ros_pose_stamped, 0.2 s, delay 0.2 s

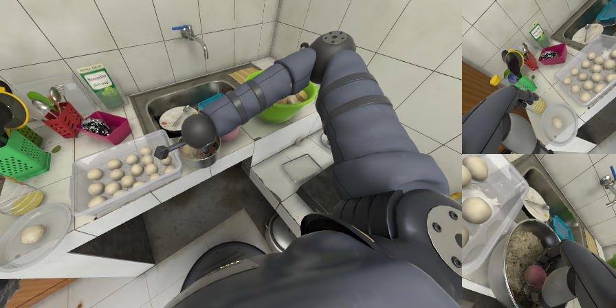R 467 -99 218, 0 -23 -97, 100 -2 0, 30, tips 21 26 125, 21 67 126, 4 75 125, -9 38 59, -21 38 54. L 322 352 423, 0 0 -100, -100 0 0, 96, tips 15 12 123, 21 -106 124, 4 -106 125, -13 -107 122, -28 -104 102. Head -24 52. Camera 119 -30 637, 56 -25 -79, -41 -91 0
right_pose: {position: {x: 0.4673, y: -0.0995, z: 0.2175}, orientation: {x: 0.711, y: 0.693, z: -0.083, w: 0.084}}
right_gripper: {position: 0.0303}
right_thumb: {thumb_x: 0.0209, thumb_y: 0.0256, thumb_z: 0.1249}
right_index: {index_x: 0.0210, index_y: 0.0670, index_z: 0.1260}
right_middle: {middle_x: 0.0040, middle_y: 0.0749, middle_z: 0.1255}
right_ring: {ring_x: -0.0094, ring_y: 0.0379, ring_z: 0.0586}
right_little: {little_x: -0.0213, little_y: 0.0379, little_z: 0.0540}
left_pose: {position: {x: 0.3215, y: 0.3517, z: 0.4231}, orientation: {x: 0.707, y: -0.707, z: 0.000, w: 0.000}}
left_gripper: {position: 0.0960}
left_thumb: {thumb_x: 0.0150, thumb_y: 0.0120, thumb_z: 0.1231}
left_index: {index_x: 0.0211, index_y: -0.1057, index_z: 0.1242}
left_middle: {middle_x: 0.0040, middle_y: -0.1062, middle_z: 0.1253}
left_ring: {ring_x: -0.0126, ring_y: -0.1069, ring_z: 0.1215}
left_little: {little_x: -0.0282, little_y: -0.1044, little_z: 0.1022}
head: {pan: -0.420, tilt: 0.907}

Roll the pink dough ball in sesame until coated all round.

right_pose: {position: {x: 0.4764, y: -0.0974, z: 0.2236}, orientation: {x: 0.709, y: 0.691, z: -0.101, w: 0.099}}
right_gripper: {position: 0.0285}
right_thumb: {thumb_x: 0.0209, thumb_y: 0.0270, thumb_z: 0.1243}
right_index: {index_x: 0.0209, index_y: 0.0658, index_z: 0.1257}
right_middle: {middle_x: 0.0045, middle_y: 0.0756, middle_z: 0.1255}
right_ring: {ring_x: -0.0100, ring_y: 0.0383, ring_z: 0.0588}
right_little: {little_x: -0.0205, little_y: 0.0378, little_z: 0.0540}
left_pose: {position: {x: 0.3215, y: 0.3516, z: 0.4232}, orientation: {x: 0.707, y: -0.707, z: 0.000, w: 0.000}}
head: {pan: -0.418, tilt: 0.907}
